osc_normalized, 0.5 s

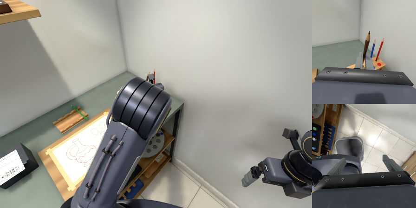R 241 -272 165, 0 0 -100, 0 -100 0, 110. L 648 191 157, 83 49 -25, 51 -86 0, 6. Base. Camera 51 15 628, 69 14 -71, 20 -98 0

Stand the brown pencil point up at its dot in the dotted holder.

[0.002, 0.000, 0.000, 0.000, 0.000, 0.000, -1.00, 0.061, 0.019, -0.129, 0.008, -0.008, -0.016, 0.91, 0.000, 0.000, 0.000]
